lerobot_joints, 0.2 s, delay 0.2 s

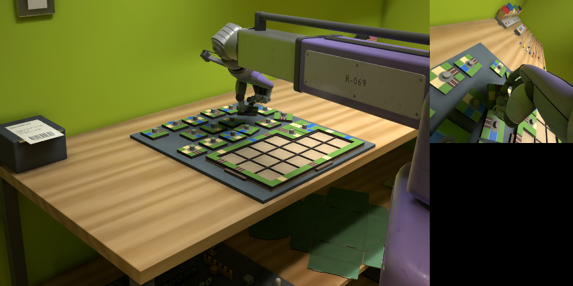R joints 42 84 197 -36 -74 77, 523 -558 47, -1 1 -100, -37 -93 -1, 0, tips 18 35 104, 19 58 104, 6 34 79, -8 29 71, -17 31 63. Torso joints 664. Camera 172 699 517, 30 -87 -40, -94 -35 4
{"j1.pos": 42.0, "j2.pos": 84.5, "j3.pos": 196.6, "j4.pos": -35.9, "j5.pos": -74.0, "j6.pos": 76.5, "grip.pos": 0, "thumb_x.pos": 17.6, "thumb_y.pos": 35.0, "thumb_z.pos": 104.2, "index_x.pos": 19.4, "index_y.pos": 58.0, "index_z.pos": 103.6, "middle_x.pos": 6.4, "middle_y.pos": 34.2, "middle_z.pos": 79.0, "ring_x.pos": -8.3, "ring_y.pos": 29.4, "ring_z.pos": 71.2, "little_x.pos": -17.5, "little_y.pos": 31.3, "little_z.pos": 63.4, "t1.pos": 663.6}

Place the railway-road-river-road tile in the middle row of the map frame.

{"j1.pos": 47.0, "j2.pos": 83.4, "j3.pos": 89.3, "j4.pos": -18.2, "j5.pos": -50.5, "j6.pos": 30.9, "grip.pos": 0, "thumb_x.pos": 17.5, "thumb_y.pos": 36.0, "thumb_z.pos": 103.3, "index_x.pos": 19.8, "index_y.pos": 55.2, "index_z.pos": 102.1, "middle_x.pos": 6.3, "middle_y.pos": 34.1, "middle_z.pos": 78.7, "ring_x.pos": -8.5, "ring_y.pos": 29.4, "ring_z.pos": 70.5, "little_x.pos": -16.8, "little_y.pos": 31.5, "little_z.pos": 63.8, "t1.pos": 663.7}
